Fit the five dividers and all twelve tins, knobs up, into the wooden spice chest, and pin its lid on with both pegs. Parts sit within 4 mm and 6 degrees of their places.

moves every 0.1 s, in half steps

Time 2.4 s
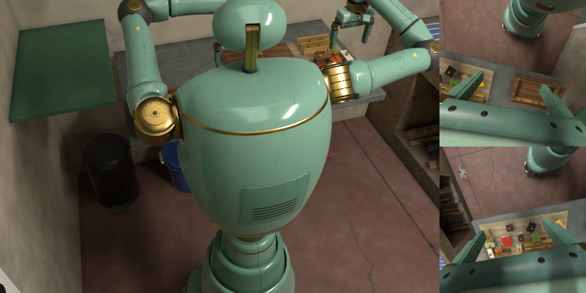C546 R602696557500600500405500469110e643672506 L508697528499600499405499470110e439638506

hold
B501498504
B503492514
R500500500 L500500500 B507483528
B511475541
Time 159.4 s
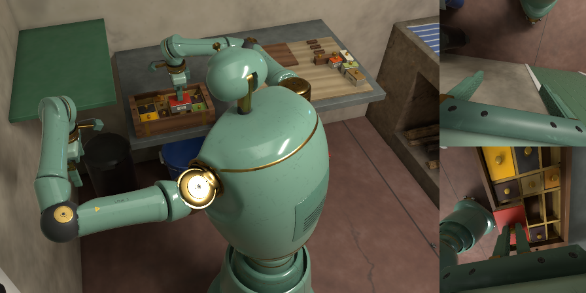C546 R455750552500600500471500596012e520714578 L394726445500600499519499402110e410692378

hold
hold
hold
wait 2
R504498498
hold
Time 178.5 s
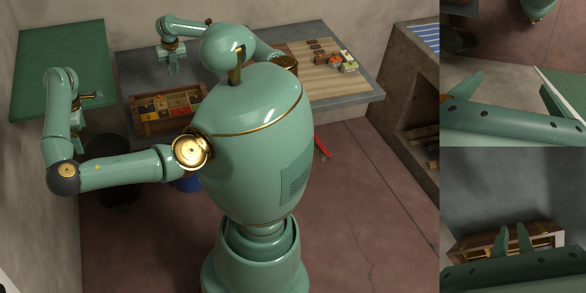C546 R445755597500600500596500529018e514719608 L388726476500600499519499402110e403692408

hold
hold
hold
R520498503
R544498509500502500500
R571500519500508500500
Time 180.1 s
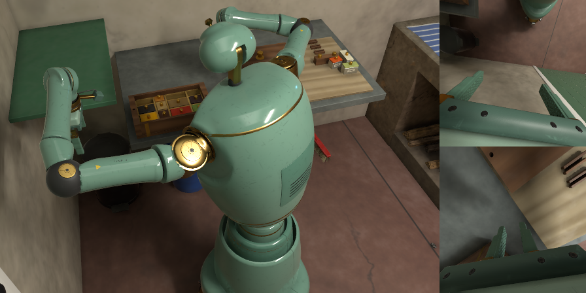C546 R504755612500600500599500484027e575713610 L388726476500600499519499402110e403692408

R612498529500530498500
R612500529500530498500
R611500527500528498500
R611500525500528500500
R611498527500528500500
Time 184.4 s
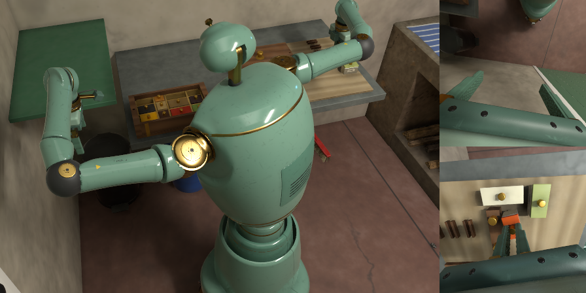C546 R620761642500600500543500410012e618706569 L388726476500600499519499402110e403692408

R482414493
R455420481
R426440471
R404464464500502500500e503470478
R394478461e501474484
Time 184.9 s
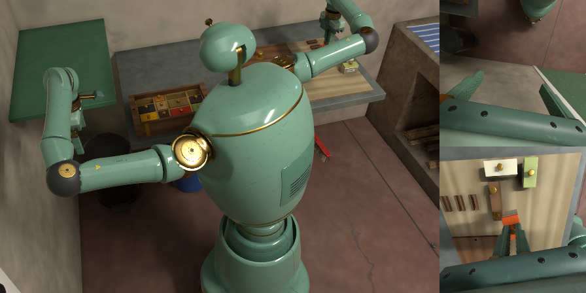C546 R603746635501600501542500409012e619696565 L388726476500600499519499402110e403692408

R392490459500502502500e499478490
R392498459498504502500e496480498
R391500457e494482506
R390500459498504504500e491482513
R390500459e487484523
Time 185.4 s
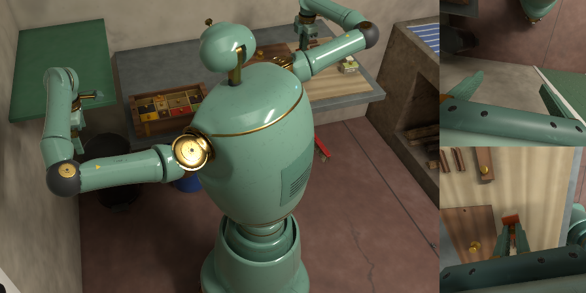C546 R576745625500600500539500408012e618691565 L388726476500600499519499402110e403692408

R392500459500502502500e484486529
R392502459500502502500e480488539
R390502459500504502500e473492548
R390500459e466496558
R391500457498504502500e460504568
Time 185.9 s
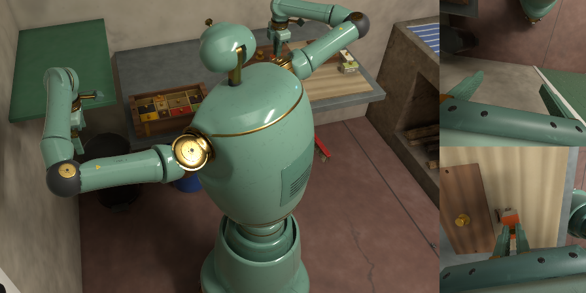C546 R548745615500600501537500407012e611688576 L388726476500600499519499402110e403692408

R391500457498504502500e451514577
R392500457e443530585
R396500459500502502500e432552590
R400500462e418594597
R414502464498504502500
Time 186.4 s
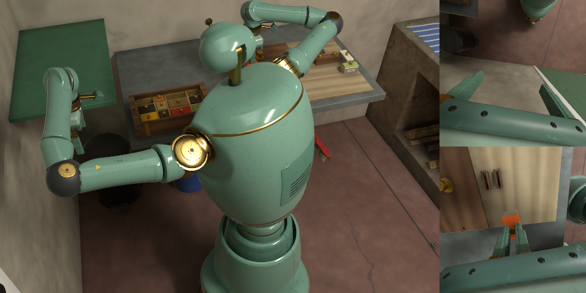C546 R524745605500600500535500406012e595700598 L388726476500600499519499402110e403691408

R426504471
R429502475500504502500
R420498473e397534542
R406498464e391502537
R396498459500502500500e384490533
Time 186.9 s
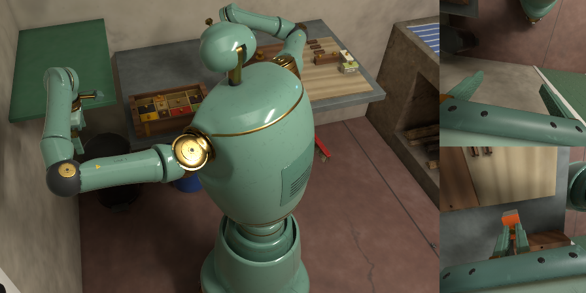C546 R501745596500600500533500405012e568719612 L388726476500600499519499402110e403691408

R392498457500504502500e384482525
R392500457500504502500e389474515
R392502457498504502500e391472505
R398504459e398474496
R406508464e408486490
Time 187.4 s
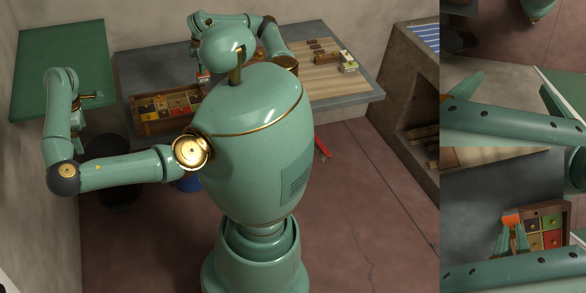C546 R473746586501600500530500405012e538713615 L388726476500600499519499402110e403692408

R428514471
R457520483
R481520491
R494510496500502502500
hold
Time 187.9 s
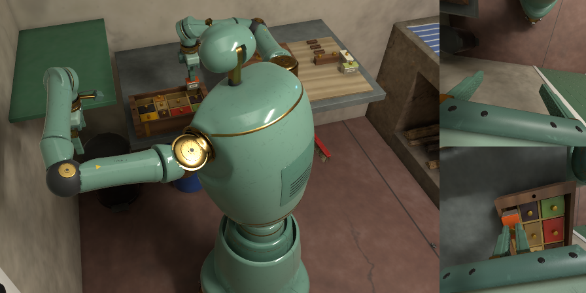C546 R465750583500600500529500404012e528714613 L388726476500600499519499402110e403692408

hold
hold
R502518502
R502536502
R502540500
R502534500
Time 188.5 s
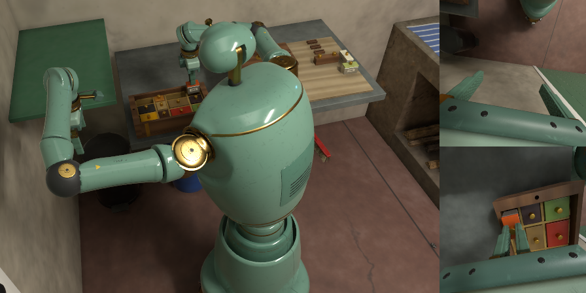C546 R465756583500600500529500404012e529719613 L388726476500600499519499402110e403692408

R502528500
R502526500
R500516498
hold
hold
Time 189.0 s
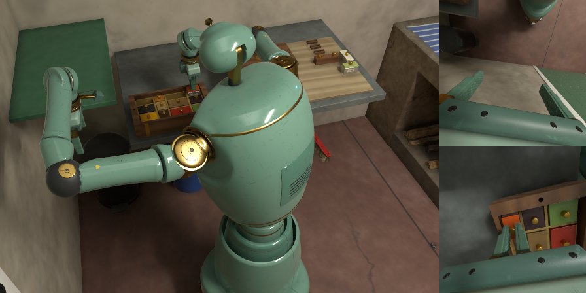C546 R465761583500600500529500404012e530723613 L388726476500600499519499402110e403692408

hold
R502508500
R502518500e502522496
R502522500
R500520500
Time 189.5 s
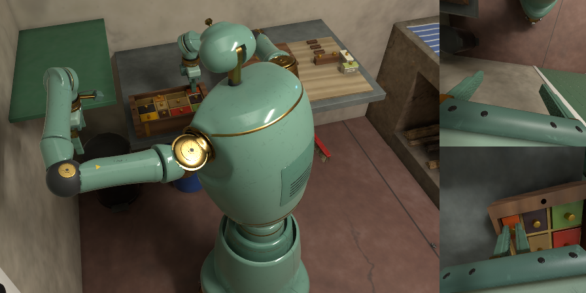C546 R465765583500600500529500404012e530726612 L388726476500600499519499402110e403691408

R500512500
R500506498500500500514
R502500498500500500506
hold
R500500502
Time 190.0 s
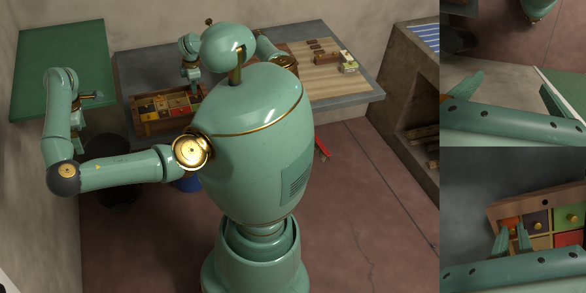C546 R465766583500600500529500404018e530727612 L388726476500600499519499402110e403691408

R500496500
R502480500
R508464503
R531456514
R558460526
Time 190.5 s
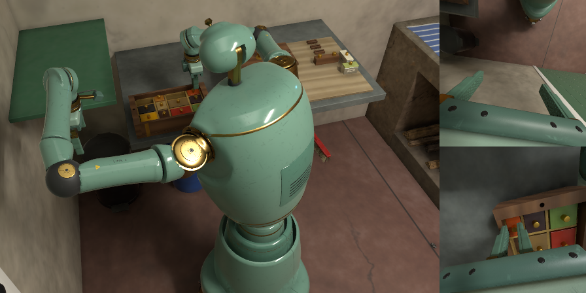C546 R469759585500600500529500404018e532722613 L388726476500600499519499402110e403691408

R586472540
R599484546500500500509e612490507
R605492549e620496498
R607496551
R607498549500502498500
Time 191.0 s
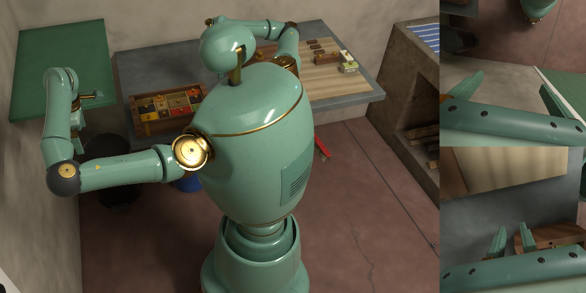C546 R494756597499600500529500404027e561719614 L388726476500600499519499402110e403692408

R609500547
R611500545500502498500
R611500543
R612500541
R610498541500502498500
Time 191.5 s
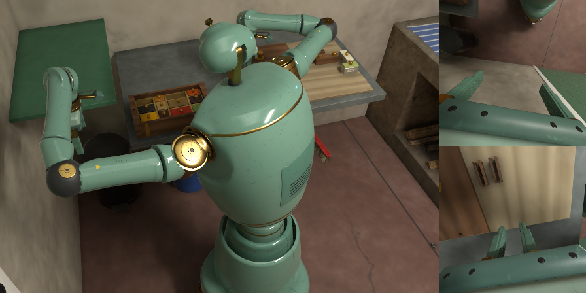C546 R523756609499600500528500404027e592708601 L388726476500600499519499402110e403692408

R612498539
R612498537500502500500e575456417
R612498533500502500500e567470416
R612498531e555480421
R614500529e545486427
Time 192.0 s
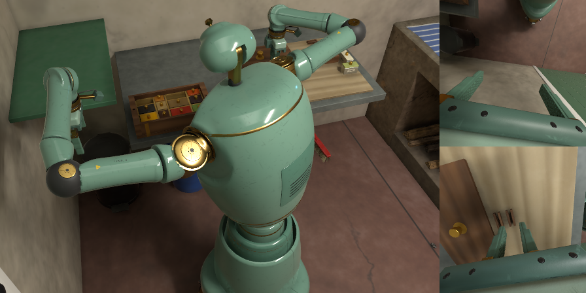C546 R551756618499600500526500403027e611697580 L388726476500600499519499402110e403692408

R613500527500502498500e536494434
R615500525e532500438
R613498525e526504446
R613498523e521508451
R615498521500502498500e517510459
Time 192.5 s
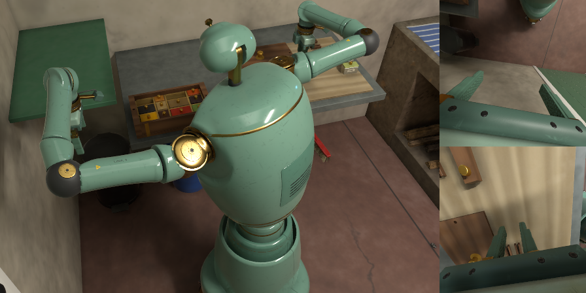C546 R581756625499600500525500403027e619697564 L388726476500600499519499402110e403692408

R615500517e514512465
R615500515500502498500e512514471
R615498515e510518477
R613498515502502500500
R615502513
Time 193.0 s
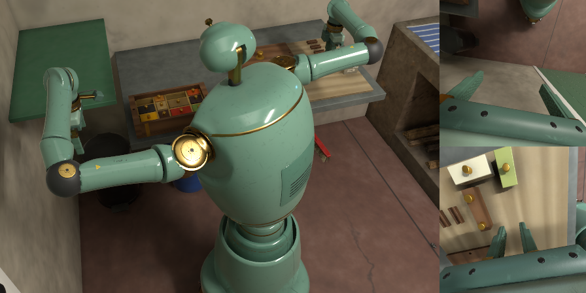C546 R611756629498600500523500403027e622702557 L388726476500600499519499402110e403692408

R615504513500502498500
R605508513
R589512512
R560516508
R534518506
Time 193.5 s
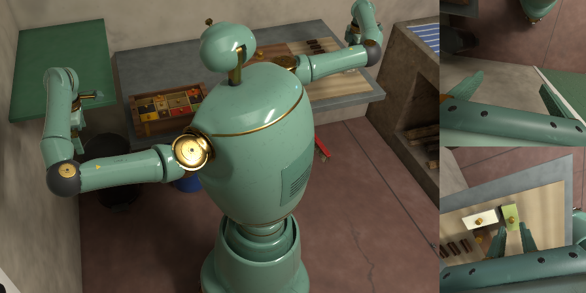C546 R633760631499600499522500403027e622706559 L388726476500600499519499402110e403692408

R514512505
R502504502
hold
hold
hold
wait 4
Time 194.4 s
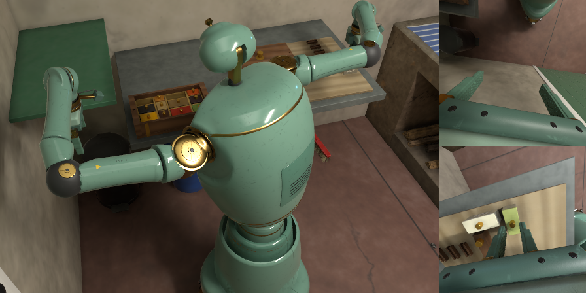C546 R634761631500600500522500403027e622707560 L388726476500600499519499402110e403692408

R498514502500502500500e500514500
R498528502
R498532502
R500526500
R500514500
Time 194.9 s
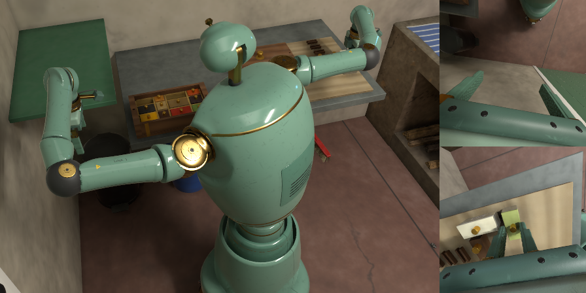C546 R634766632500600500522500402027e622710560 L388726476500600499519499402110e403691408

hold
hold
R500498500502500500473
hold
hold
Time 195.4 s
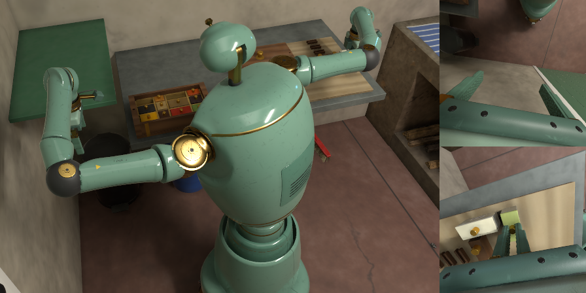C546 R634767632500600500522501402012e622711560 L388726476500600499519499402110e403691408

hold
R500500498
hold
hold
hold
R502480500
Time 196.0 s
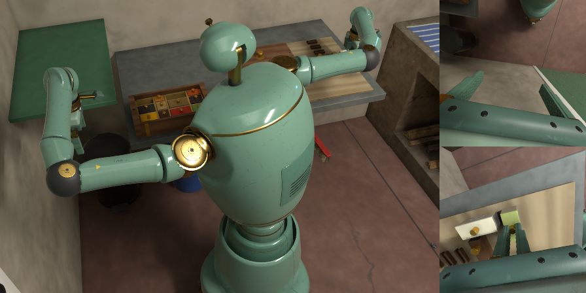C546 R634767632500600501522501402012e622711560 L388726476500600499519499402110e403691408

R500456500
R494430498
R480416495e498458498
R452422491
R421440487
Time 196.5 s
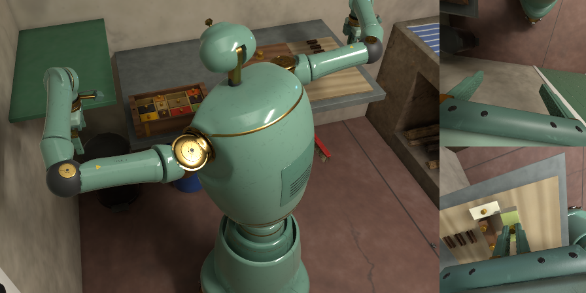C546 R627749630500600501522501402012e622702558 L388726476500600499519499402110e403692408

R399464482
R391482479
R387492479e498480494
R385496479498498502500e496484504
R385500479e493482512
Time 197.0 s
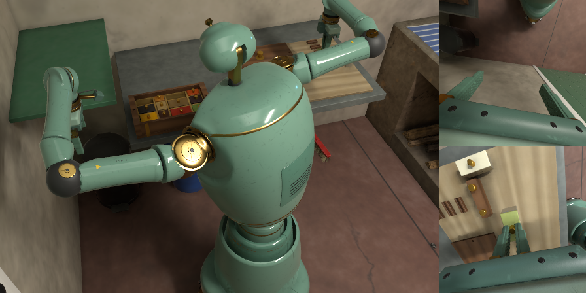C546 R599745625501600500522500403012e621694556 L388726476500600499519499402110e403692408

R385502477e491480519
R387500477e488482525
R385500477500498502500e486484533
R385500477e481486541
R385500475e477488551
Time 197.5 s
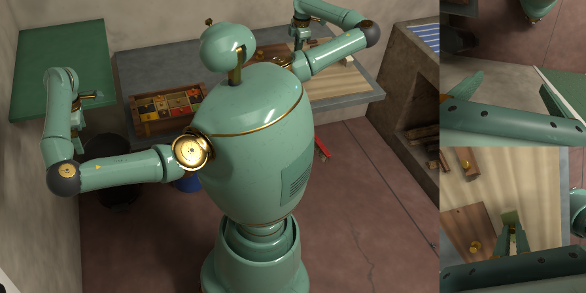C546 R570745619501600500523500403012e618689563 L388726476500600499519499402110e403692408

R387500473e472492558
R385500473500498502500e468496566
R386500471e461502572
R388500471500498502500e453512579
R388500471e442526589
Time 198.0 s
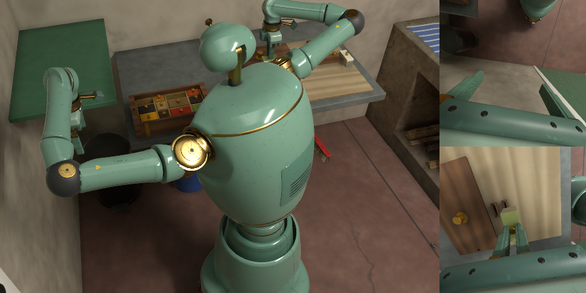C546 R541745612501600500524500403012e608688580 L388726476500600499519499402110e403692408

R390500471e434544594
R402500472500498502500
R416500473
R425502475498500502500e407638580
R421502477e387642573
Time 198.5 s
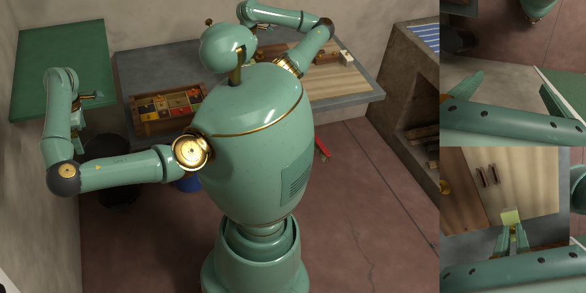C546 R518745605500600499525499403012e590708603 L388726476500600499519499402110e403692408

R411500478e378590558
R402498472502498500500e383530545
R398498465e390500535
R394498463500498502500e388486527
R392498463e391480519
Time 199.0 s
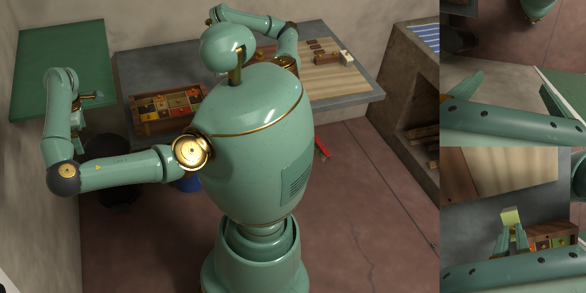C546 R492745597501600500526500404012e559718614 L388726476500600499519499402110e403692408

R390498461e393474511
R392498459500500502500e394468501
R392498459500498502500e394474493
R392498461
R392500459
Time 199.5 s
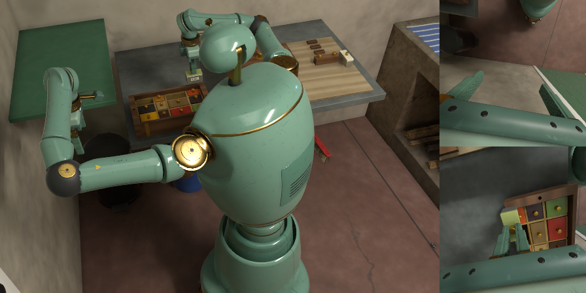C546 R464745587501600500527500404012e530712614 L388726476500600499519499402110e403692408

R394500459
R392500457
R394500457500498502500e401506452
R394502457e403510444
R394504457
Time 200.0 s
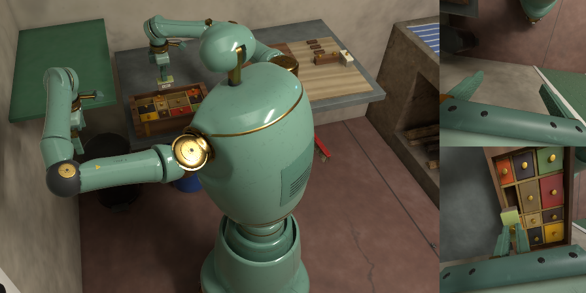C546 R436745576502600500528500404012e503711602 L388726476500600499519499402110e403692408

R398506459
R408510464500500504500
R430516471
R459522483
R480520493
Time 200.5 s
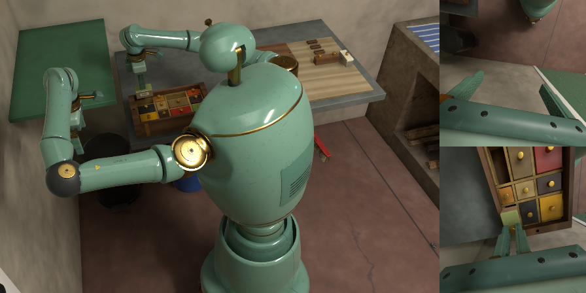C546 R418749569501600500529500404012e486712587 L388726476500600499519499402110e403692408

R494510500
hold
hold
hold
R500516502
R500534502500502502500
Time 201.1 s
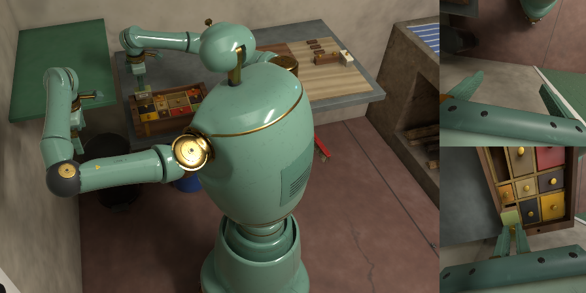C546 R417751569500600500529500404012e485714586 L388726476500600499519499402110e403692408

R500538502e502536498
R500532500
R502528498
R502528498
R502518500
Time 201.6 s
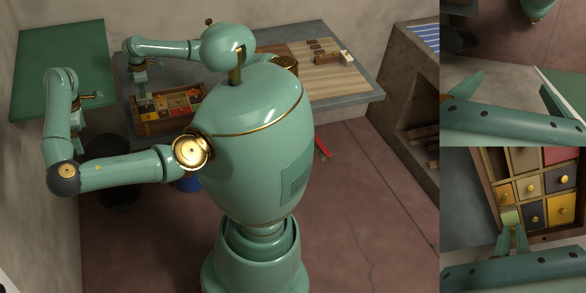C546 R417760569499600500528500404012e486722586 L388726476500600499519499402110e403692408

hold
hold
R500498500
hold
R500504500
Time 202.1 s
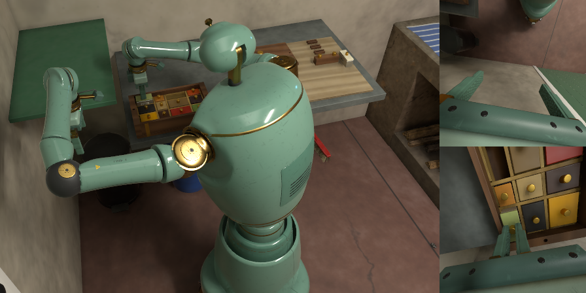C546 R417761569499600500528500404012e486722586 L388726476500600499519499402110e403692408

R502514500
R502522500
R502524500
R500518500
hold
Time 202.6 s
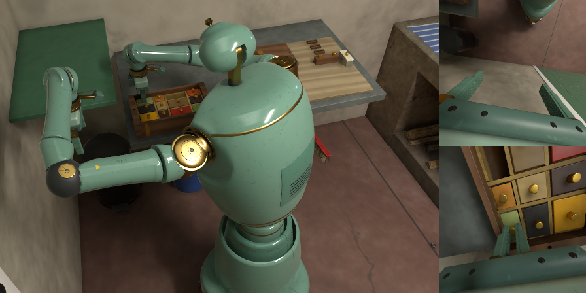C546 R417766569499600500528500404012e487726586 L388726476500600499519499402110e403692408

R500502500500502500515
R500502500500502500506
hold
hold
R502490500
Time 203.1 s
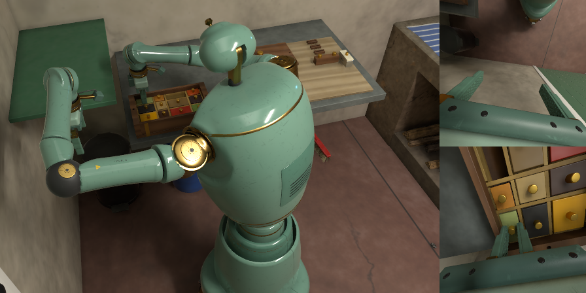C546 R417766569499600500527500404018e487726585 L388726476500600499519499402110e403692408

R502472500
R518458507
R547456517
R576464529
R600476536
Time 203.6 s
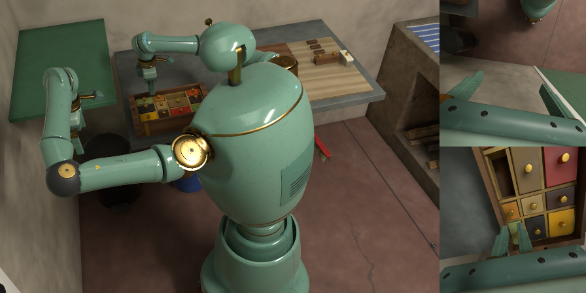C546 R426758572498600500527501404018e493721594 L388726476500600499519499402110e403692408

R610486539500500498509e592498572
R614494539
R614498541
R614500541
R616500541
